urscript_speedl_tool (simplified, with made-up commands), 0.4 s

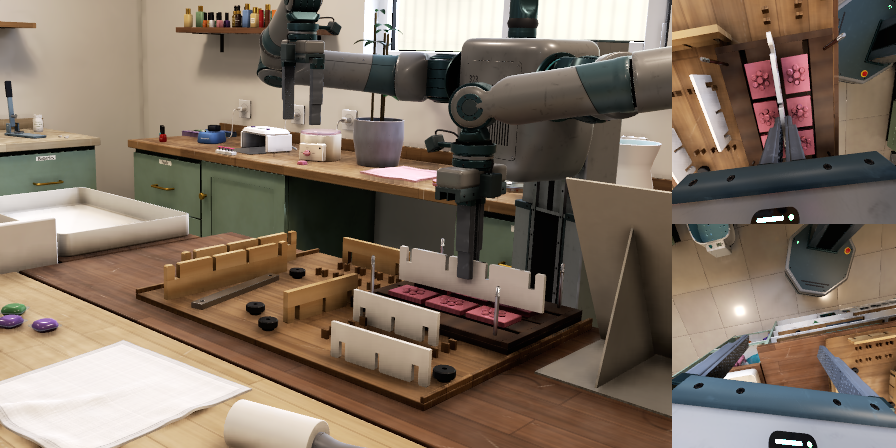R -73 151 1836, 0 100 0, 46 0 -89, 128. L 219 339 1262, 1 100 -2, 68 0 73, 5. Base. Camera 425, 1 21 98, 100 -3 0

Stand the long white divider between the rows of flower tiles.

right: speedl(in_tool([0.000, 0.000, 0.000, 0.00, 0.00, 0.00]), a=5)
right: rq_move(0)
left: speedl(in_tool([0.006, -0.002, 0.029, -0.01, -0.03, 0.00]), a=5)
left: rq_move(255)
set_base([0.000, 0.000, 0.000])
